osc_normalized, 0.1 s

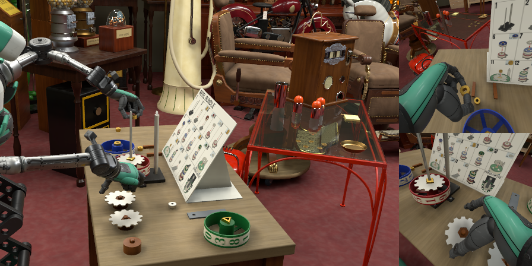R 466 -300 67, -10 49 -87, 96 27 4, 96, tips 16 -10 124, 23 99 126, 6 104 125, -10 40 66, -22 39 59. L 579 147 127, 22 -41 -89, -90 -44 -1, 7, tips 18 -30 107, 19 -61 108, 6 -45 63, -10 -42 56, -22 -42 51. Base. Camera 308 -1595 736, 28 89 -35, 96 -28 5

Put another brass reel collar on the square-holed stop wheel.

[0.000, 0.000, 0.000, 0.000, 0.000, 0.000, -0.99, 0.000, 0.000, 0.000, 0.000, 0.000, 0.000, 0.000, 0.000, 0.000, 0.000, 0.000, 0.000, 0.000, 0.000, 0.000, -0.032, -0.126, 0.071, 0.000, 0.000, 0.000, 0.99, 0.000, 0.000, 0.000, 0.000, 0.000, 0.000, 0.000, 0.000, 0.000, 0.000, 0.000, 0.000, 0.000, 0.000, 0.000, 0.000, 0.000, 0.000]
